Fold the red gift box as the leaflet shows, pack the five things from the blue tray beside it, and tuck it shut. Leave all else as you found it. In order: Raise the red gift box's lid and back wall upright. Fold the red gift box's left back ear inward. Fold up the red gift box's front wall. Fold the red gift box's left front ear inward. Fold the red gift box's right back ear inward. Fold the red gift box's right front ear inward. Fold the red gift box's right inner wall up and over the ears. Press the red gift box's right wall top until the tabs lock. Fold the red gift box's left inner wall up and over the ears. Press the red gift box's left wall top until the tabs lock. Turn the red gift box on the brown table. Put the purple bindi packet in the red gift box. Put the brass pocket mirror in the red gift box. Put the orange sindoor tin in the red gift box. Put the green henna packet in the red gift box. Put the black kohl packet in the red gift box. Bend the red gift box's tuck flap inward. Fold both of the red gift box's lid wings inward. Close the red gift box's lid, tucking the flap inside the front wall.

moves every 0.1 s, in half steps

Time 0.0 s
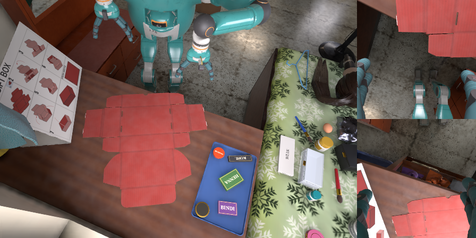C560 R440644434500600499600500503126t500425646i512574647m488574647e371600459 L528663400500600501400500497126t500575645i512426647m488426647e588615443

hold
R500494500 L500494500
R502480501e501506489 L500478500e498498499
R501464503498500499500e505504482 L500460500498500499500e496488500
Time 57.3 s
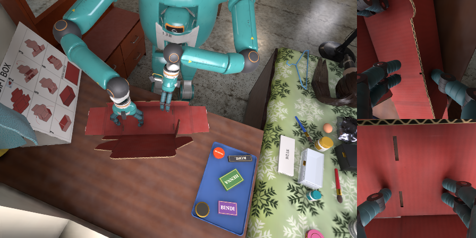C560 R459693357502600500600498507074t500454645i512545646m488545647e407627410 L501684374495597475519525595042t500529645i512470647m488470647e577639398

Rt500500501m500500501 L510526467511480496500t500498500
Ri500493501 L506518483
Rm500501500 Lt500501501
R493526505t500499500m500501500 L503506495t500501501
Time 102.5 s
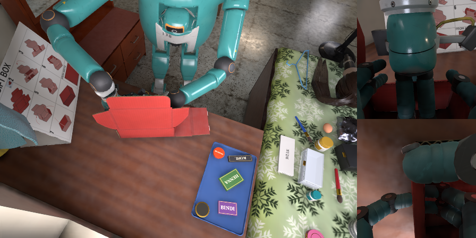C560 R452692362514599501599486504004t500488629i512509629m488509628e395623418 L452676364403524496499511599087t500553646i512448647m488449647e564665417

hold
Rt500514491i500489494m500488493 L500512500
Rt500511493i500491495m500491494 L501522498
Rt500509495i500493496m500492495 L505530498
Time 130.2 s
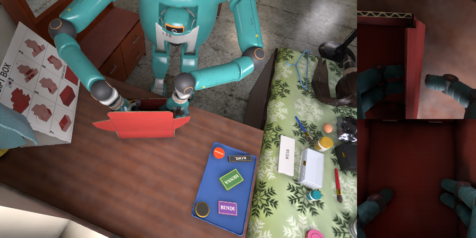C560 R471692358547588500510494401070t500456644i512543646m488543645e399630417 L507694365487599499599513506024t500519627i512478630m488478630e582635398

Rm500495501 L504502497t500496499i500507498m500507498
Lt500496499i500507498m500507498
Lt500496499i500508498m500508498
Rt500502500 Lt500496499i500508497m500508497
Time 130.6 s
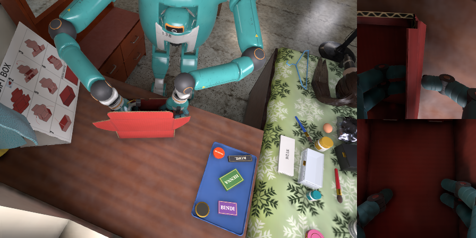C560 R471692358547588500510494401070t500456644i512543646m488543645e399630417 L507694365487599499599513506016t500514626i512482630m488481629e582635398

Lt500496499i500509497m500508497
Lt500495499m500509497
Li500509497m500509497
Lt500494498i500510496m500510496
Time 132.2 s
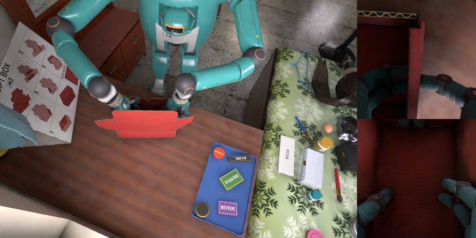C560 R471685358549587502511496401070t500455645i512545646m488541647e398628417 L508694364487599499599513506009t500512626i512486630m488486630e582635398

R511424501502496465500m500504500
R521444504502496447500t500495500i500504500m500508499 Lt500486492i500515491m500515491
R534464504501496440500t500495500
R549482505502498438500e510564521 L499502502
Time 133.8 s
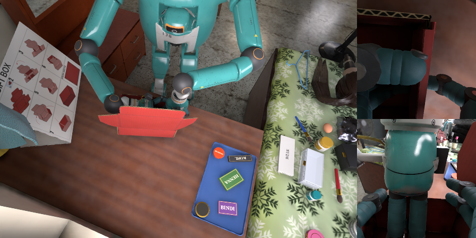C560 R506674361597524507509489401086t500448645i512551646m488551647e413654422 L508694364493600500600507506007t500511627i512488630m488487630e579634397

R509504500500502500500t500500501 L497502501t500485490m500514492
R508504502 L497502501498500508500
L497502501498500517500
L497500501500498513500
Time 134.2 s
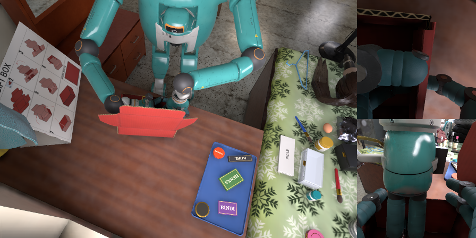C560 R507674361597524507510490401086t500447646i512551646m488551647e413654421 L508694364488599499599512506006t500511627i512488630m488488630e582635397

L498500499t500485490i500515492m500515492
hold
hold
L498500499500500500500
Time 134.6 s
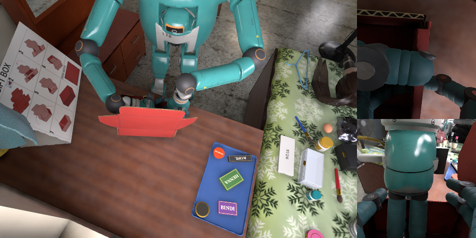C560 R507674361597524506509490401086t500448646i512551646m488551647e413655421 L508694364486599500599514506005t500511627i512489630m488489630e583635398

R500504500 Lt500486491i500513492m500513492
R500512500e498498499 Lt500489494i500510494m500510494
R500522500 Lt500491495i500508495m500508495
R494532499 Lt500492496i500507496m500507496
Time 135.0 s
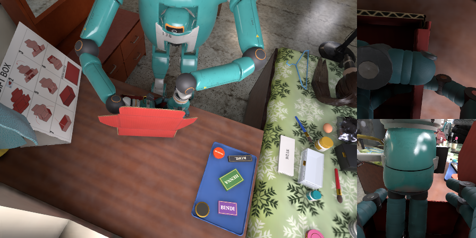C560 R507674361597523506509490401086t500448646i512551646m488551647e413654421 L508694364486599499599514506005t500511627i512489631m488489630e583635398

R490542502 Lt500493496i500506496m500506496
R490542502t500500499 Lt500494497i500505497m500505497
Rm500499500 Lt500495498
Lt500496498i500505497
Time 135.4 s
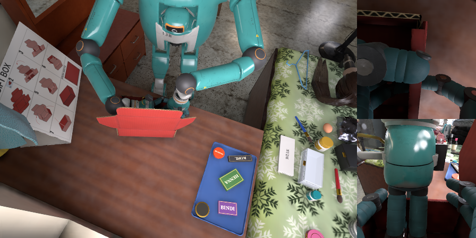C560 R507675361597521507509491401086t500449645i512551646m488552646e414655422 L508694364486599499599514506005t500510627i512488631m488488631e582635398

hold
Rt500499501 Lt500497499m500505497
Lt500496499i500505497
Rm500498501
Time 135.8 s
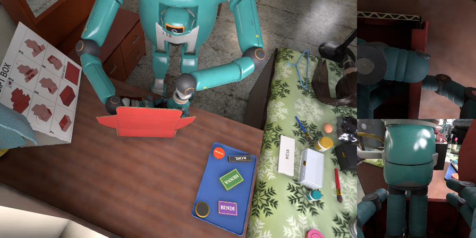C560 R507675361597522506509491401086t500448645i512551646m488552646e414655422 L508694364486599499599514506005t500511627i512488631m488488631e582635398

hold
R496532500
R491512500 L498500499i500504497
R487488500t500501500i500499500m500497500
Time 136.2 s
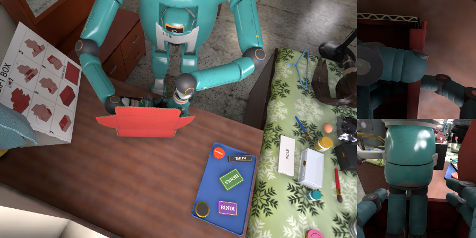C560 R506675361597523506509491401086t500448646i512551646m488552647e413655422 L507694364486599500599514506005t500510627i512488631m488488631e582635398

R474476498497500505500t500504500i500496500m500496500 L498500499500500491500
R461472498497500505500t500509500i500493500m500493500 L500500500501500485500
R434478498497500510500t500512500i500490500m500492500 L500498500501500489500
R412486496497500514500t500498500i500502500m500501500 L500500500500500496500i500506497m500506497
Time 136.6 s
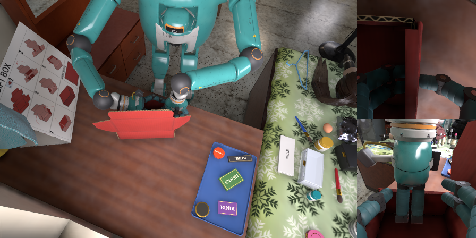C560 R494670360595530506509489401069t500458646i512543646m488544647e406650423 L507694364493600500600506506005t500510627i512488631m488488631e579634396

R403490493500500518500e449454512
R400494494502500519500t500493500e453452510
R401496492499500520500e459456510
R403502493499500520500e466462510
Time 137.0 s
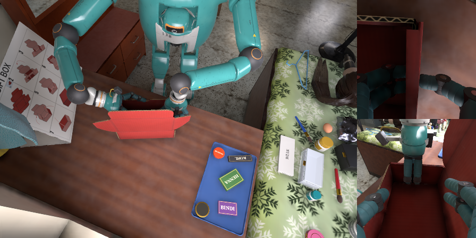C560 R473669359590543505510490401081t500450646i512549646m488548647e396641426 L507694364494600500600506506005t500510627i512488631m488488631e578634396

R403504491501500521500
R405508492501500521500
R422514494501500516500
R445522494501500512500
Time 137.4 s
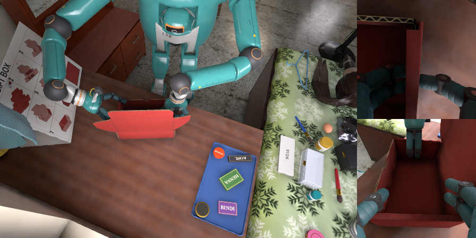C560 R454671358584554505511492401081t500450646i512549646m488549647e390634428 L507694364494600500600506506005t500510627i512488631m488488631e578633396

R472524497
R491524500
R500530500
R500534500499500502500
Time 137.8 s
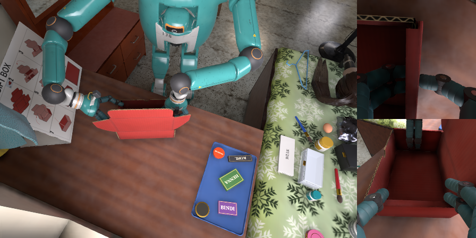C560 R452675357583555505511492401082t500450646i512549646m488548647e391635427 L507694364494600500600506506005t500510627i512488631m488488631e578633396

R499528502
Rm500501500
Rm500501500 L500504500
hold
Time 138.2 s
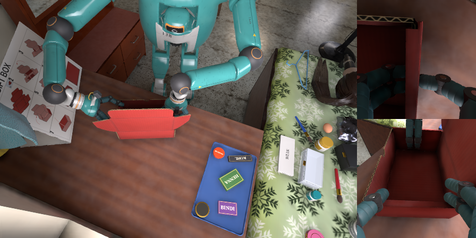C560 R453676357583555505511491401082t500450645i512549646m488549646e392636427 L507694364494600500600506506005t500510627i512488631m488488631e578634397

Rt500499500
hold
R496520503
R496496500502500501500m500501501
R496470500500498500500t500504500i500495500m500495500 L503500499
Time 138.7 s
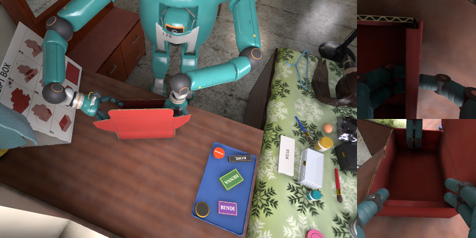C560 R452675357583556505512492401082t500450645i512549646m488549647e391635427 L507694364494600500600506506005t500510627i512488631m488488631e578634397

R496468498491490500500t500510493i500489492m500489492e496478494 L515498497500502500500
R498478499482478500500t500504499i500498500m500498500e505484485 L531498496500506500500
R497490501472466502500t500508500i500494500m500495501 L547500495500508500500e542490506
R498494499465456502500t500504496i500497496m500497496 L557502493500508500500
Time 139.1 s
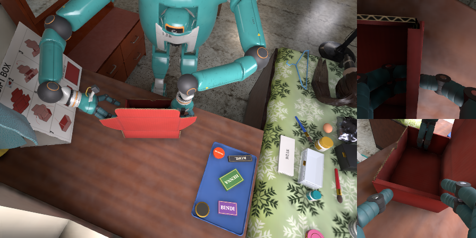C560 R451670357581558512531476408065t500459643i512541645m488542645e392633425 L515694363494600500600506502005t500510627i512488631m488488631e584633397

R496490498463452502500t500505498i500495498m500495498 L552498491500508500500
R497494501463452502500t500506498i500496499m500495498 L540502496500508500500
R496492500461452502500t500498498i500500497m500500497 L521500497
R496492500461450502500t500498501i500501500m500501500
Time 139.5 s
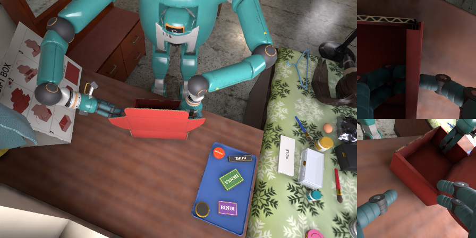C560 R450669358574564522560453435057t500463640i512536640m488537641e397631419 L522694362494600500600506497005t500510627i512488631m488488631e591632399

R494490499462452501500t500501500i500499499m500499499
R496490500463452502500t500499499i500502500m500502500
R497492501462452503500t500502499i500498499m500498499
R497492501461452502500t500505499i500496499m500496499
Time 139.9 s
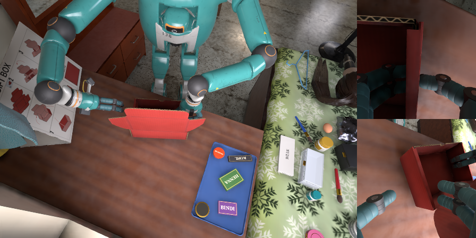C560 R449667358564572527577441476057t500463640i512537640m488537640e399628416 L522694362494600500600506498005t500510627i512488631m488488631e591632399

R495492502462452501500t500499500i500501500m500501500
R495490502463452502500t500501499i500499500m500499500e496482495
R497490501462452503500t500504498i500497499m500497499
R496492503461452502500t500506498i500495499m500495499
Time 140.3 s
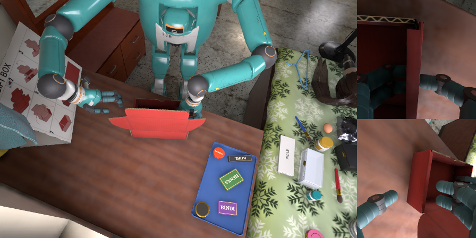C560 R448665358553581525578442522050t500467638i512534640m488534640e399625415 L522694362494600500600506498005t500510627i512488631m488488631e591632398

R495490502462452501500t500495499i500503499m500503499 L500498500
R495492502462452501500t500493500
R496492503462452501500
R496492503463452502500
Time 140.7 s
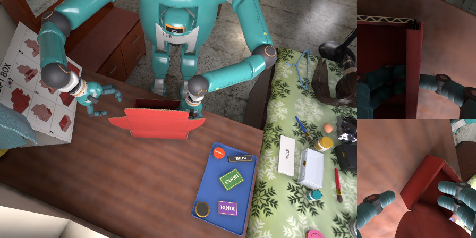C560 R447663358544588518563456564059t500461638i512537639m488538639e396624417 L522694362494600500600506498005t500510627i512488631m488488631e591632398

R496492503463452502500
R495492504462452501500
R494492504462452501500
R496492503463454502500
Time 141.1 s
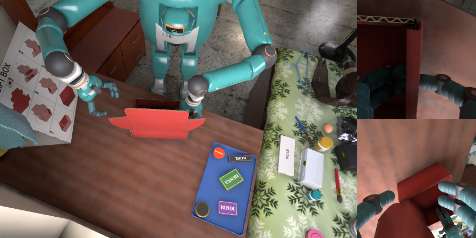C560 R446661359538592506535479591060t500461638i512538639m488538639e392623421 L522694362494600500600506498005t500510627i512488631m488488631e591632398

R496494503470462501500
R496496503478472500500
R497498501487484500500
hold
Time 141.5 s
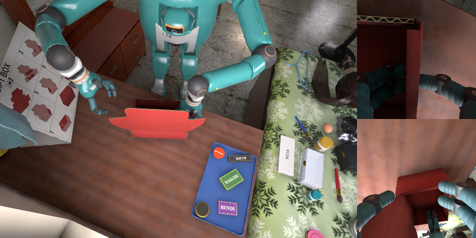C560 R445660359537593499518494598060t500461638i512538639m488538639e389623424 L522694362494600500600506498005t500510627i512488631m488488631e591632398

hold
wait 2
R502500501
R501500503 L499498502
hold
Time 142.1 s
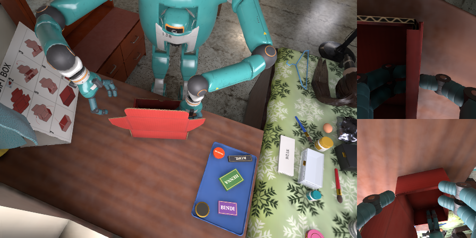C560 R445660359537593499518493598060t500461638i512538639m488538639e389623424 L522694362494600500600506498005t500510627i512488631m488488631e591632398

hold
R500500500
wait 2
B501502497
B502506491
B504511484
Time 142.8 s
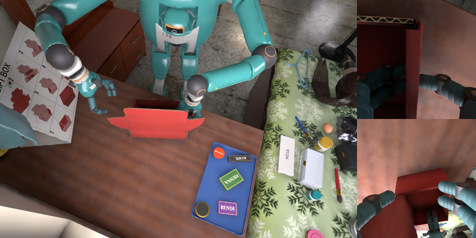C560 R444660360538593499519493598060t500461638i512538639m488538639e390623425 L522694362494600500600506497005t500510627i512488631m488488631e591632397

B505516477
B506521471
L502500501 B508524466
B510527461
